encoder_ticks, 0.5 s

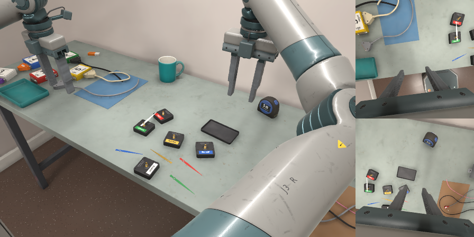R joints 95 24 -70 74 88 -113 50, 701 -165 193, 0 0 -100, 0 -100 0, 49. L joints 87 62 -62 121 99 -111 60, 494 348 156, 5 0 -100, 0 -100 0, 74. Torso joints 565. Camera 110 -318 563, 67 41 -62, 53 -85 1
3130,2319,1252,2886,3049,767,2620,49,3036,2748,1344,3422,3180,785,2734,74,565

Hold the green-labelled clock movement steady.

3161,2241,1112,2960,3137,901,2772,20,3022,2635,1245,3621,2909,903,2988,73,564
